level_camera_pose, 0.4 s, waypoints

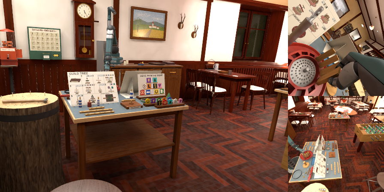R -398 377 2249, -21 95 -24, 23 -19 -96, 10, tips 15 29 124, 15 62 125, 7 45 63. Base. Camera 1311, 1 25 97, 100 -5 0
R401594812479595476523481404010t500500500i500500500m500500500 B500500500

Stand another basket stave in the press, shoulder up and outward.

R400596812479595477522481404000t501508498i501492497m500499501 B500500499
